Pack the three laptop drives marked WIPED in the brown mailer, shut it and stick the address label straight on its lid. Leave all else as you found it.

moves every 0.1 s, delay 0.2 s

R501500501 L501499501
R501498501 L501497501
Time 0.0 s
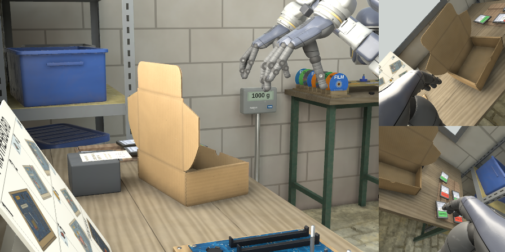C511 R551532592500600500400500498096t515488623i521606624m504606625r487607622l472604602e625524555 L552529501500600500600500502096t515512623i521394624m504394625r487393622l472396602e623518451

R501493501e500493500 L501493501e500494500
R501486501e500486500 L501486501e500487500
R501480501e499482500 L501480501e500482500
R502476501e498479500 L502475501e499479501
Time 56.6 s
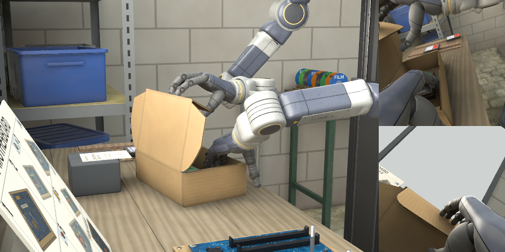C511 R496545532428555457453416472065t515509624i521587626m504591625r488583621l472587609e528549638 L525581520513592537563520425096t515512623i521394624m504394625r487393622l472396602e608535490

Rm500482498r500502500 L500500500
Ri499490499m500482498 L500501500
Rm501483498
Ri500497499r499501500
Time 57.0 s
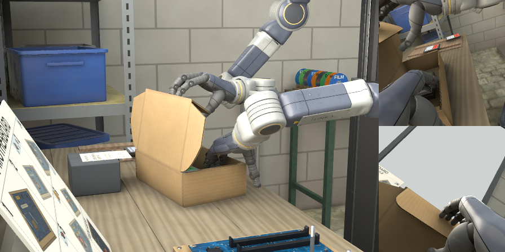C511 R496546532428555457452417472056t515509624i520579626m504581625r488584621l472587609e528549638 L525581520513592537563520425096t515512623i521394624m504394625r487393622l472396602e608535490

Ri501504500m500495499
Ri501507501m500498500 L501499501
Ri500507501m500501501
Ri500504500m500503501
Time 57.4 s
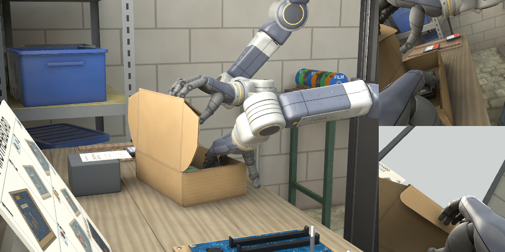C511 R496547532429557458451418471053t515509624i521580625m504575624r487584621l472587609e528549638 L525581520514592537563520425096t515512623i521394624m504394625r487393622l472396602e608535490

Rm500503501
Rm500503501
Rm500502500
Rm500502500
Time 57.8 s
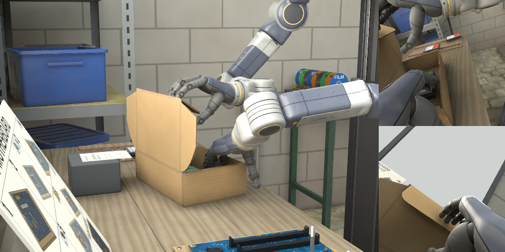C511 R496547532429557458451418471058t515509624i521584625m504581625r487584621l472587609e528549638 L525581520514592537563520425096t515512623i521394624m504394625r487393622l472396602e608535490

hold
hold
Rm500499500
R501498502501501499500
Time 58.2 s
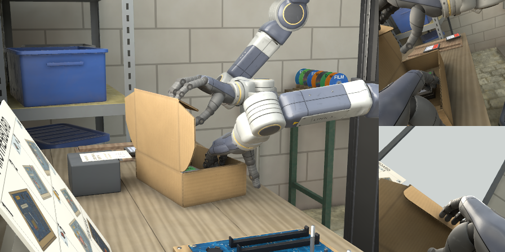C511 R496547532429557458451418471060t515509624i521584625m504585625r487584621l472587609e528549638 L525581520514592537563520425096t515512623i521394624m504394625r487393622l472396602e608535490

R506491505502501497500
R511482508503501494500
R516474510504501492500
R517473512506500490500t500501500m500499500r500495500l500495500e494495490
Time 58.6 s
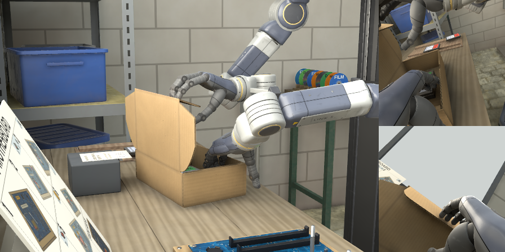C511 R498544534431561460447421470061t515509624i521584625m504585625r487584621l472587609e529549638 L525581520514592537563520425096t515512623i521394624m504394625r487393622l472396602e608535490

R512481515509498488500t500508500i500495500m500498500l500494500e491493494
R506490518511497487500t500509500l500496500e491493500 L500497500
R500497518511495486500t500509499i500495500m500497499r500499500 L499491498500501500500
R496502517511494486500t500508499i500495500m500496499 L498485496500501501500t500494501i499511501m500507500r500507500l500505503
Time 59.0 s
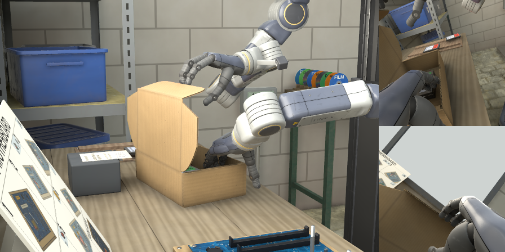C511 R504536540444577468435436459052t515515624i521581625m504583625r487580621l473581609e526547635 L525581520514592537563520425096t515512623i522394624m504394625r487393622l472396602e608535490

R495504517511494486500t500497500i500499500m500497500 L497481494499502502500t500489501i499516501m500512500r500512500l500509505
R496505517511495486500t500494501i500501500 L497480492498502504500t500487501i500513500m500512500r500512500l500509504
R496504517511495486500 L498481492497503507500t500487500i500512500m500512500r500512500l501510504
R496505516511494486500e488488506 L500484492496503509500t500488500i500511500m500512500r500512500l501508503
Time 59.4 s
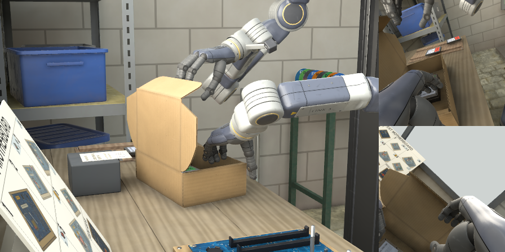C511 R503538548465591478428459444047t515517624i521578625m504580625r487580621l473581610e523544639 L523574517511593535561521423080t515501624i521409625m504405625r488404622l472404607e607531488

R495505516511493487500 L501488492495503511500t500488500i500506500m500512500r500512500l500510502
R494505517511492488500 L502491493495504512500t500495500i500504500m500505500r500505500l500506501
R493506517511490489500 L503493494495504512500t500496500m500504500r500504500l500504500e510499497
R492507517511488492500 L502493493495504512500t500496500i500503500m500501500l500502499
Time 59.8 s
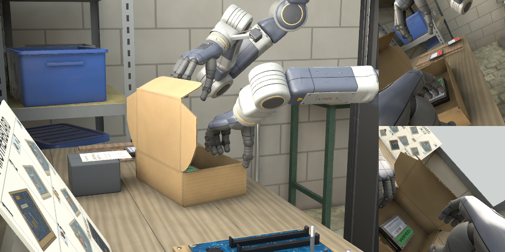C511 R501541555485599492429484431050t515514625i521579625m504579625r487580621l473581610e518539641 L523568513498596528553525419055t515488624i521419625m504418625r488418622l473416610e610531487

R491507516510486496500 L502493493495504512500t499500500i500501500m500502500l500500499
R490506514507484500500 L503494494495504512500t500495500i500504500m500502500l500501500
R489505511504483504500 L503494493495503512500t500500499i500499500m500501500
R489505508502483507500 L502493493495503512500t500501500i500499500
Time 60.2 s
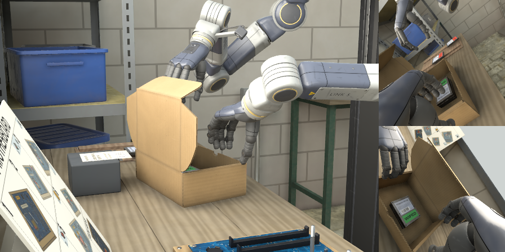C511 R497544562492600504445499417050t515514625i521579625m504579625r487580621l473581610e516536647 L523566509482596521543527414050t515485624i521422625m504420625r488420622l473417609e615532486

R490505506500484509500 L502493493494504512500t500502500
R491504504498485510500 L502494493494504511500
R492503503496486511500 L502494494495504511500
R492503503496486512500e511507517 L502494493495504512500e509503501
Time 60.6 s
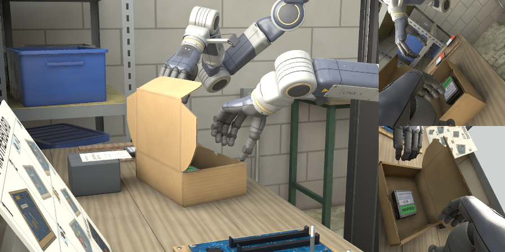C511 R491546564479598501467494406050t515514625i521579625m504579625r487580621l473581610e519538654 L523563506466593514533526409050t515486624i521421625m504421625r488420622l473418609e620534487

R492503502496486512500 L501494493495504512500
R492503502496486511500 L500495493495504512500
R491503503496486511500 L499495493495504512500
R491504503497485512500 L498496492495503512500
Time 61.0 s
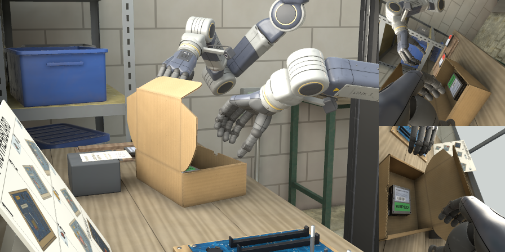C511 R486547565461591487493483402050t515514625i521579625m504579625r487580621l473581610e525541661 L522560502448585510521524405050t515486624i521421625m504421625r488420622l473418609e623536488

R491504503497485512500 L496495492495503512500
R491503503496486511500 L496496493495504512500
R491503503496486511500 L495496493495504512500
R491503503496486512500 L494497492495504512500
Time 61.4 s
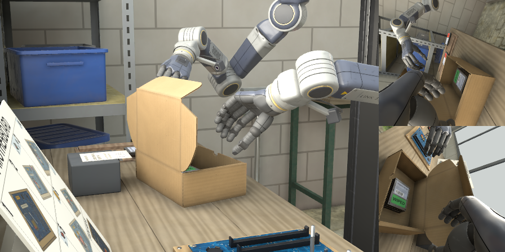C511 R482549565452584475515479403050t515514625i521579625m504579625r487580621l473581610e530543666 L520558498435576507513520403050t515486624i521421625m504421625r488420622l473418609e625539490

R490504503496485512500 L493497492495504512500e497500500
R490504502497485511500 L492497492495503512500
R491504503497486511500 L491497491494503512500
R491503503496486512500 L490497492494504512500
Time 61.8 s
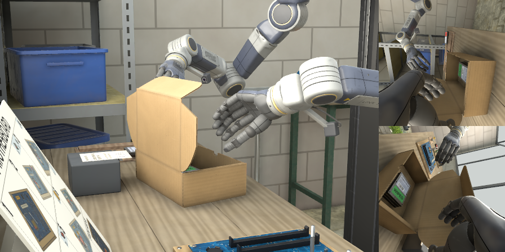C511 R477550565446573459539479411050t515514625i521579625m504579625r487580621l473581610e532544669 L516556494423563505505514401050t515486624i521421625m504421625r488420622l473418609e624540491

R490503503496485512500 L491497492495504512500
R490504502497485512500 L491498492495503511500
R490504502497486512500 L491498492495503511500
R490504502496486512500 L492498493496503510500
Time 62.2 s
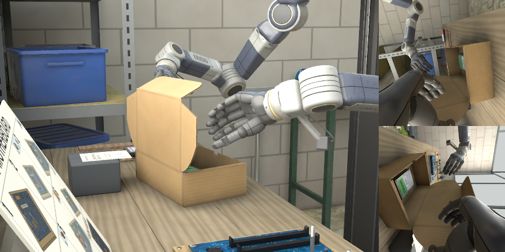C511 R472552566445561443561483423050t515514625i521579625m504579625r487580621l473581610e532545668 L511555490413549505497506400050t515486624i521421625m504421625r488420622l473418609e621540492

R489503503496485512500 L494498494497503508500
R490503503497485512500 L496498496497502506500
R490503502497486511500
R490504502497487511500 L500499500
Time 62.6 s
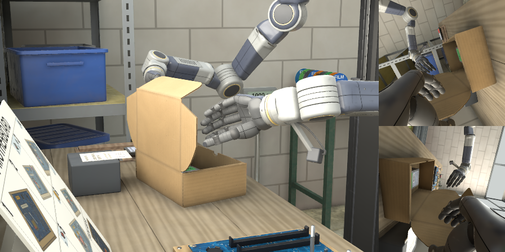C511 R468553566450547428579491439050t515514625i521579625m504579625r487580621l473581610e529544664 L508554488408538507492500400050t515486624i521421625m504421625r488420622l473418609e618540492

R492503502497489509500e486490493 L501499500
R494501501498492506500
hold
hold
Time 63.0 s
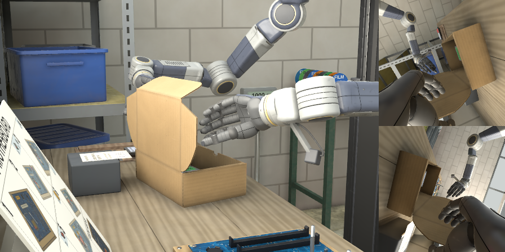C511 R464554566457538418589499454050t515514625i521579625m504579625r487580621l473581610e524540661 L508554487408538507493500400050t515486624i521421625m504421625r488420622l473418609e618540492

R501499501500500501500
R501500501
hold
hold
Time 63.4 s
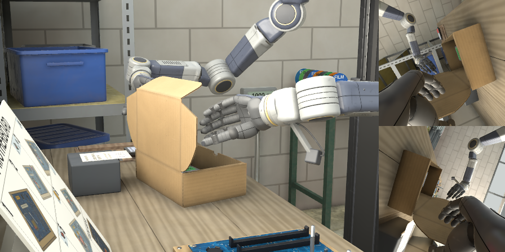C511 R464554566458537417589500454050t515514625i521579625m504579625r487580621l473581610e523540661 L508554487408538507493500400050t515486624i521421625m504421625r488420622l473418609e618540492

R497499492 L491499502
R494498483500501499500 L482498503500500501500
R495498476 L478498508e482491497
R499499475500501500500 L478498512500499500500
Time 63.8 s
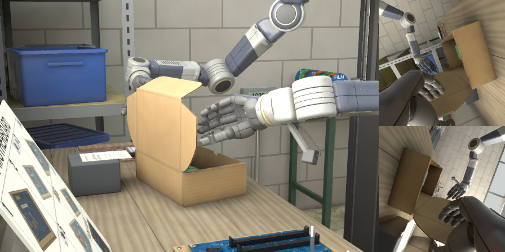C511 R462554561457538418589499454050t515514625i521579625m504579625r487580621l473581610e521539658 L503554488407537507493500400050t515486624i521421625m504421625r488420622l473418609e614539492

R504499480500505500500 L485499514500495500500
R508499488500510500500 L494499513500490500500
R509499495500514501500 L502499510500486500500
R509499499500517501500e518514513 L505499508500483501500
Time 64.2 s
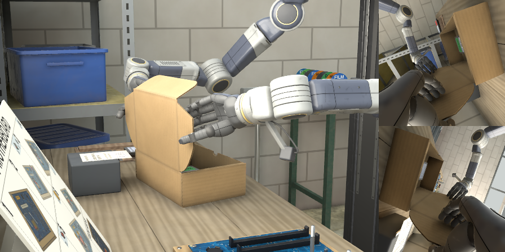C511 R463554553451538421585499447051t515513625i521579625m504579625r487580621l473581610e522540655 L496554492407538500500500400051t515487624i521421625m504421625r488420622l473418609e613540493

R509499500500518500500t499503500 L504500507500482501500
R508499500500519500500t500502500r500498500l500498500 L504500507500481500500t500497500e518513512
R508500499500519500500t500507499i500497500m500499500r500494500l500495500 L504500507500481500500t500496500
R509500499500519500500t500511499i500495500m500497500 L504500508500481500500t500495500
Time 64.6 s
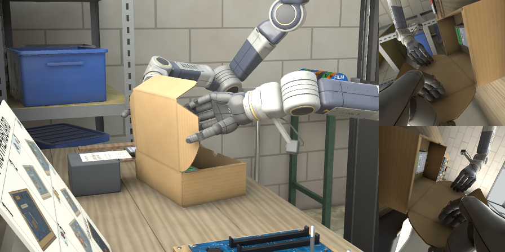C511 R465554554432538437568500426053t515512625i521579625m504579625r487580621l473581610e530546660 L498554494411537475527500404053t515488624i521421625m504421625r488419622l473418609e622547499

R509499499500519500500t501512499i500495500 L503500509500481500500r500501500
R509499497500518500500i500496500m500497500r500497500l500498500 L503499510500482500500
R511499494500517500500t500505500r500496500l500496500 L502499511500482500500t501496500
R514499493500517500500t500495500i500506500m500503500r500506500l500506500 L502499514500483500500t501495500
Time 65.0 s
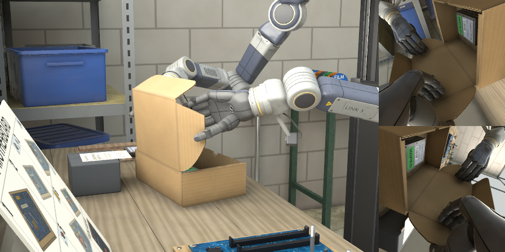C511 R467554554417538459545500411041t515519624i521573625m504576625r487574621l473576610e538552660 L500554497421537451552500415052t514487624i521421625m504421625r488420621l473418609e626553506

R517500492500513500500t499494500 L503500519500488500500t501495500
R519501490500508500500t499494500 L502500522500492500500
R519501488500504500500 L499500523
R518500486 L497501523
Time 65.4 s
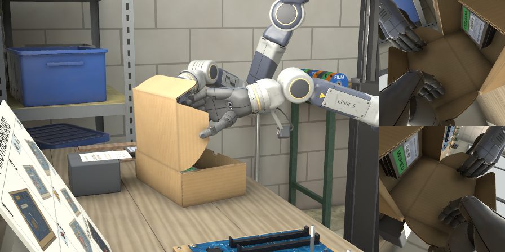C511 R474553551411537475527500404053t515511624i521579625m504579625r487579621l473582610e549560650 L500553503431537437568500426050t515485624i521421625m504420625r488420622l473418609e624560519

R515500484t500503500 L495501521
R511500485 L494500517
R506500491t500505500 L496500510
Rt500506500
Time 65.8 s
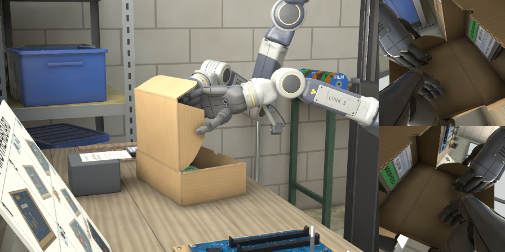C511 R480553544410538476526500403055t515509624i521579625m504579625r487580621l473582610e550561645 L498553511432537437568500427050t515485625i521421625m504420625r488420622l473418609e621561522

Rt500507500
Rt500507500
Rt500507500
Lt500497500
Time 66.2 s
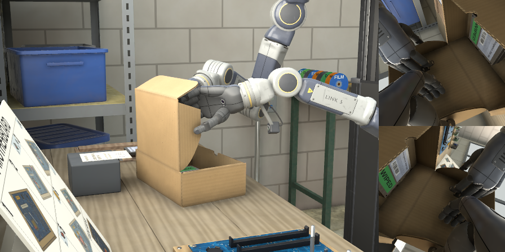C511 R480553544410538476526500403052t515512624i521579625m504579625r487580621l473582610e550561645 L498553512432537437568500427050t515485625i521421625m504420625r488420622l473418609e620561522

Rt500506500
hold
hold
hold
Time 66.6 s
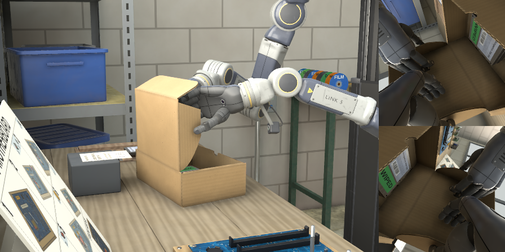C511 R480553544411538476526500403049t515515625i521579625m504579625r487580621l473582610e550561645 L498553512432537437568500427050t515486625i521421625m504420625r488420622l473418609e620561522

hold
R500500509 L508500494501501500500
R499500519500500499500t500503500 L515501489502503501500
R503502523496495497500 L519502491505507502500t501498499
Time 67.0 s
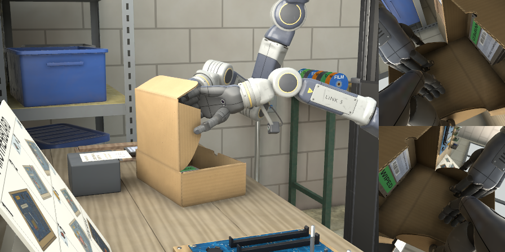C511 R479554546411538476526500403048t515516625i521579625m504579625r487580621l473582610e551561645 L500554510431538438567501426049t515485625i521421625m504420625r488420622l473418609e621561522

R508503522492489495500t501501500 L520503495509511504500
R509502520490488493500 L520502497512512504500
R508501518489489491500t501497499i500503500m500503500r500503500l500503500 L520501497513511504500t501504500i500496500m500497500r500496500l500496500
R505496520489493488500t501494499i500504500m500504500r500504500l500504500 L520495494515507503500t501505500m500496500e516497495
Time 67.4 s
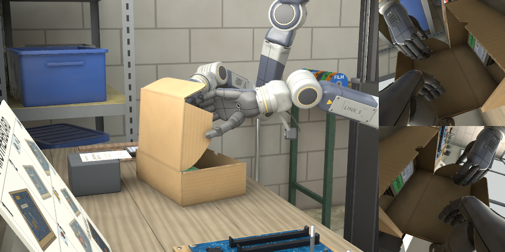C511 R482555554417541461537488408047t515517625i521579625m504579625r487580621l473582610e558562654 L507555509422541452556513418048t515484624i521421625m504420625r488420622l473418609e631561522

R502490523489498486500t500494500 L520489490518502501500t500505500
R501485524490501485500 L520485487518499499500
R499483525492503484500e503499506 L520483485518497498500
R498482525492505484500e500498507 L519482484518496498500
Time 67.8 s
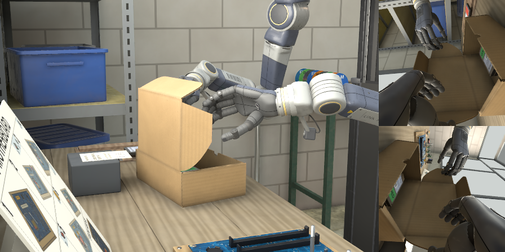C511 R484550564430550449536463414058t515510624i521583625m504583625r487584621l473586610e562562658 L516551504419550469552537423057t516489624i521417625m504417625r488417622l473414609e637560522

R497483525492505484500e500498506 L519482484518495498500
R497483525492505484500e500498506 L519483484518495497500
R498483525492505484500 L519483484517495497500
R497484523492505484500 L517484484517495498500
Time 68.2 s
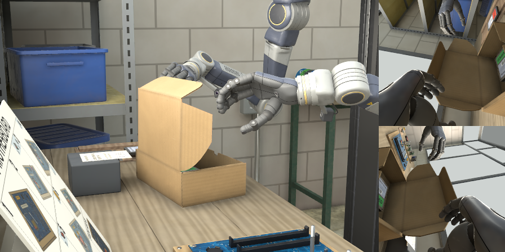C511 R483544574438559448521448417058t515510624i521583625m504583625r487584621l473586610e562561661 L524544498422559477558552437058t516489624i521417625m504417625r488417622l473414609e639559521

R495484521492506484500 L514485485517494498500
R493487514493507485500 L507488487517493498500
R490492506493509486500 L499491489516491498500
R487497494494511487500 L488497492514489497500
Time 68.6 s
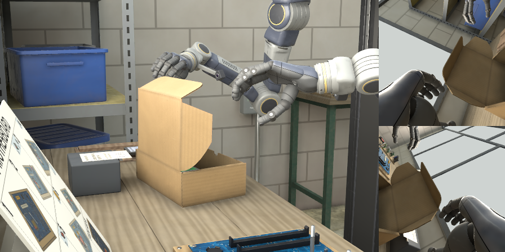C511 R481538582449567446499436423058t515510624i521583625m504583625r487584621l473586610e561560663 L529538492426566487564564458058t516489624i521417625m504417625r488416622l473414609e641558518

R483501485495513488500 L478501495512487497500
R481505478496514489500 L470505497511486498500
R479507474496515490500 L466507498511485498500
R479508471496516490500 L465507499510485498500
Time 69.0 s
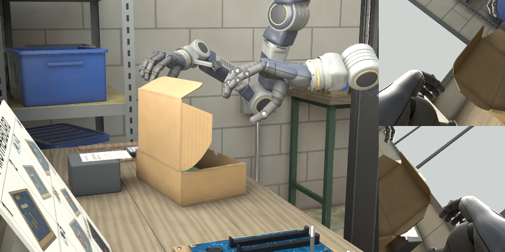C511 R473539577452572450473434430058t515510624i521583625m504583625r487584621l473586610e555559661 L520539489431572488573567485058t516489624i521417625m504417625r488416622l473414609e636557514

R480507471496515491500 L466506500509485498500
R484505476497513493500 L471505500508487498500
R488504482498510495500 L478504501506490499500
R495502491499506497500 L489502501503494500500
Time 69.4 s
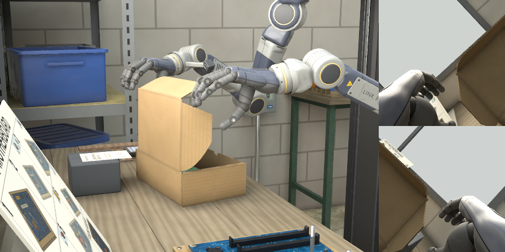C511 R464542565453577456449436442058t515510624i521583625m504583625r487584621l473586610e547559652 L506542488437576485576565510058t516489624i521417625m504417625r488416622l473414609e625557513

R500500498
hold
hold
hold
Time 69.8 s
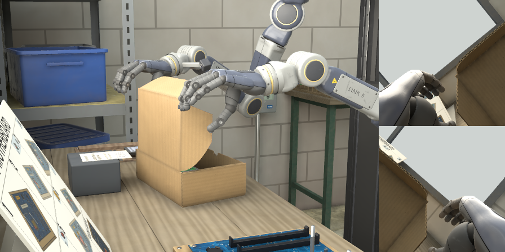C511 R463543562453578458445437446058t515510624i521583625m504583625r487584621l473586610e545558649 L503543488438577483575564516058t516489624i521417625m504417625r488416622l473414609e621557514

R500500500
R502500497499499500500 L499500504500501499500
R507500492 L496501510501501499500
R510501487500497498500 L493501515502502498500
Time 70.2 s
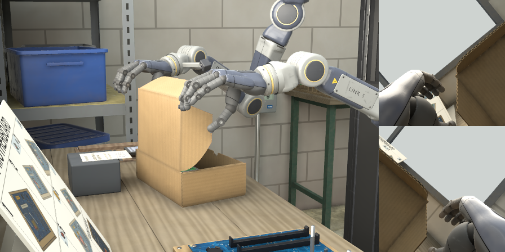C511 R463543562453577457445437446058t515510624i521583625m504583625r487584621l473586610e545558649 L503543489438577484575564516058t516489624i521417625m504417625r488416622l473414609e621557513

R510500485500495495500 L493500517504505497500
R508500486499493493500 L493499515506507497500
R506500488499491491500 L493500513509509495500t500500501
R505500490499490489500 L494500510510510494500e492483476
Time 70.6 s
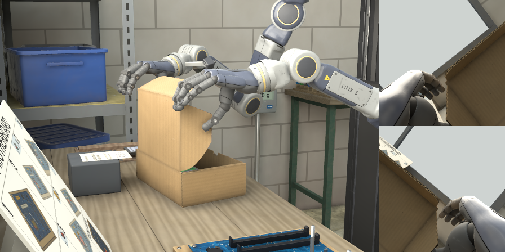C511 R467543555461580454445440442058t515510624i521583625m504583625r487584621l473586610e542557648 L499543495441580492579560514058t515490624i521417625m504417625r488416622l473414609e618555511

R504499492499489487500 L495500508511511494500
R503499493499488487500 L496500506512512494500
R502499494499488487500e475481505 L496500506511512494500
R503499494499489488500 L496499506510511494500
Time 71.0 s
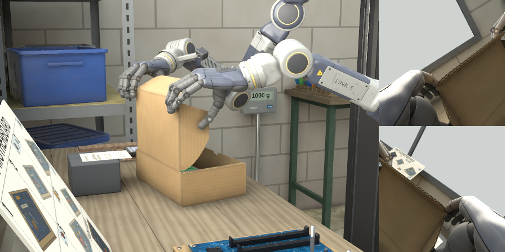C511 R469544551488585448445451432059t514509624i521584625m504583625r487584621l473586610e532550650 L497544500451585518587549508059t514491625i521417625m504417625r488416622l473414609e615548501

R502498496499491491500 L497498505509509495500
R502498497499494494500t502502500 L499498503506506497500t502498500
Lt503498500
Rt503502500
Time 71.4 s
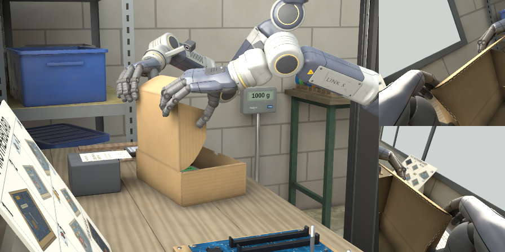C511 R470544549504585447448457426059t514509624i521583625m504583625r487584621l473586610e525545651 L495544502459585532591542503059t513491625i521417625m504417625r488416622l473414609e610543497

Lt503498500
Rt503502500 L501499501
Lt503497500
R504502502500499498500t503502500 L503501503502501499500
